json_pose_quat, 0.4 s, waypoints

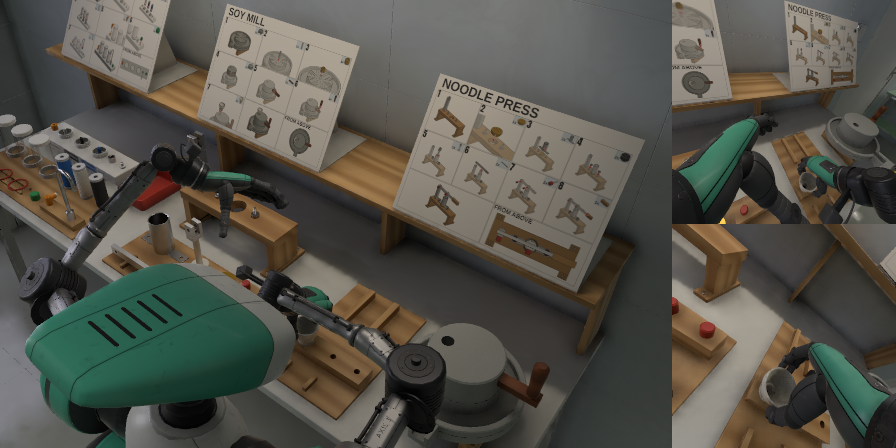R 483 158 70, 0 1 -100, 100 0 0, 56, tips 15 9 124, 24 80 126, 7 81 126, -10 40 66, -21 40 59. L 483 287 294, -12 -70 -71, -99 17 1, 96, tips 15 29 113, 21 -122 113, 4 -123 114, -12 -123 111, -29 -119 90. Base. Camera -216 -482 1120, 61 48 -63, 63 -78 0
{"right": {"position": [0.483, 0.158, 0.070], "rotation": [0.002, -0.706, -0.708, -0.001], "gripper": 0.056, "thumb": [0.015, 0.009, 0.124], "index": [0.024, 0.080, 0.126], "middle": [0.007, 0.081, 0.126], "ring": [-0.010, 0.040, 0.066], "little": [-0.021, 0.040, 0.059]}, "left": {"position": [0.483, 0.287, 0.294], "rotation": [0.294, 0.597, -0.705, 0.244], "gripper": 0.096, "thumb": [0.015, 0.029, 0.113], "index": [0.021, -0.122, 0.113], "middle": [0.004, -0.123, 0.114], "ring": [-0.012, -0.123, 0.111], "little": [-0.029, -0.119, 0.090]}, "base": [0.000, 0.000, 0.000]}

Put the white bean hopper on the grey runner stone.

{"right": {"position": [0.483, 0.159, 0.094], "rotation": [0.003, -0.706, -0.708, -0.001], "gripper": 0.039, "thumb": [0.015, 0.020, 0.123], "index": [0.023, 0.076, 0.125], "middle": [0.006, 0.076, 0.125], "ring": [-0.010, 0.041, 0.064], "little": [-0.022, 0.040, 0.058]}, "left": {"position": [0.483, 0.287, 0.293], "thumb": [0.014, 0.029, 0.113], "index": [0.021, -0.123, 0.113], "middle": [0.003, -0.123, 0.114], "ring": [-0.012, -0.123, 0.112]}, "base": [0.000, 0.000, -0.001]}
